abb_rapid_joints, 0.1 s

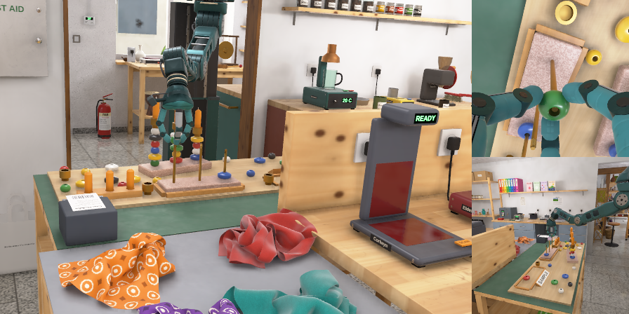R joints 29 59 49 14 -70 158, 647 -288 178, 0 0 -100, -99 13 0, 24, tips 0 -17 151, 19 11 152, -19 11 152. Torso joints 735. Base. Camera 2080 -699 525, -89 38 -26, 37 92 6
MoveAbsJ [29.2,58.8,48.9,14.3,-70.3,158.0], vmax, fine, tool0;
g_MoveTo 23.8;
Set_thumb [0.0,-17.1,151.5];
Set_index [19.1,11.0,152.1];
Set_middle [-18.6,10.8,151.9];
Set_torso [735.2];
Set_base [0.0,0.0,0.0];

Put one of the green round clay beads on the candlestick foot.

MoveAbsJ [29.2,57.4,43.2,15.1,-63.4,156.0], vmax, fine, tool0;
g_MoveTo 8.4;
Set_thumb [0.0,-9.5,148.2];
Set_index [-0.9,2.1,142.1];
Set_middle [-1.6,6.7,144.9];
Set_base [-0.2,0.0,0.0];
